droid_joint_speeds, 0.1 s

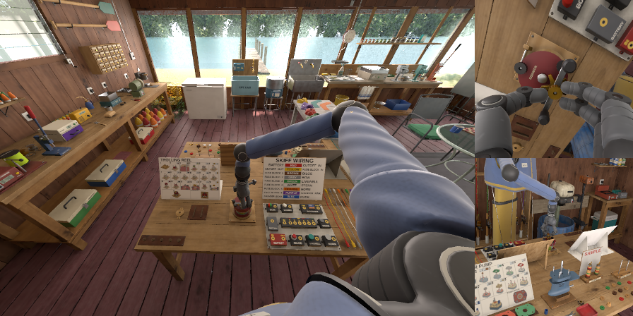R joints 88 46 -116 111 -64 -11 -26, 650 -270 136, 0 0 -100, -100 1 0, 19, tips 0 -21 158, 15 21 160, -15 20 161. Torso joints 922. Base. Camera 138 -39 936, 72 -28 -63, -37 -93 0

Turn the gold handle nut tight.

[0.04, -0.02, -0.07, 0.02, 0.04, 0.01, -1.13, 0.91, 0.000, 0.000, 0.000, 0.000, 0.000, 0.000, 0.000, 0.000, 0.000, 0.000, 0.000, 0.000, 0.00]
